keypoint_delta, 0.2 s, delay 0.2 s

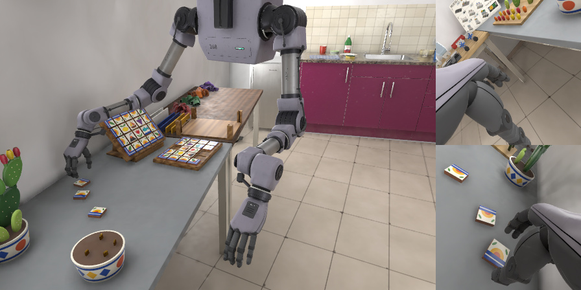R -587 613 1113, 1 100 0, -36 0 -93, 66, tips 15 6 124, 24 87 125, 5 87 125, -11 40 66, -27 38 60. L 54 592 637, 0 100 0, 59 0 81, 96, tips 15 12 123, 26 -105 124, 5 -106 125, -16 -106 122, -40 -102 103. Base. Camera 676, -1 41 91, 100 2 0

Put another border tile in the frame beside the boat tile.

R492507493505501502492500498t500500500i500500500m500500501r500500500l500500500 L500500501500501499500501500 B500500500
